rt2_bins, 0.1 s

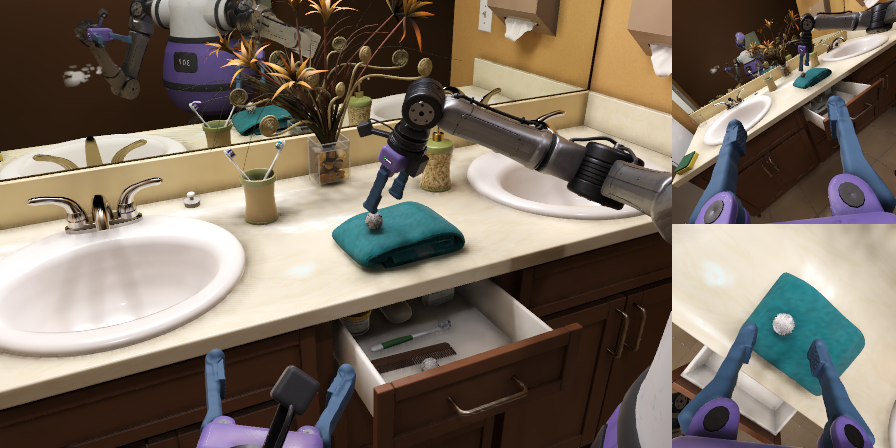R 547 -532 928, 36 -13 -92, -32 -95 0, 65. L 437 97 1039, 33 -94 -8, -94 -32 -13, 100. Camera 228 447 1391, 35 -82 -45, -92 -38 -3

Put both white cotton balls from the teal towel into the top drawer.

0 133 126 118 128 128 128 90 128 128 128 128 128 128 0
